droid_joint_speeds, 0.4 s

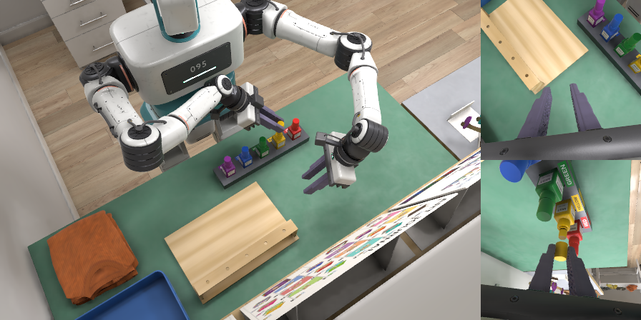R joints 107 2 -104 127 -128 55 -98, 302 170 145, 32 59 -74, -87 48 0, 20. L joints 94 28 -82 65 -67 96 -78, 527 113 196, -20 -36 -91, -87 49 0, 33. Torso joints 387. Base. Camera 836 -251 1178, -42 22 -88, 51 86 -3

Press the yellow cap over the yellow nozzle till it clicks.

[-0.08, -0.01, -0.07, 0.00, -0.13, 0.01, 0.04, 1.00, 0.00, 0.00, 0.00, 0.00, 0.00, 0.00, 0.00, 0.74, 0.000, 0.000, 0.000, 0.000]
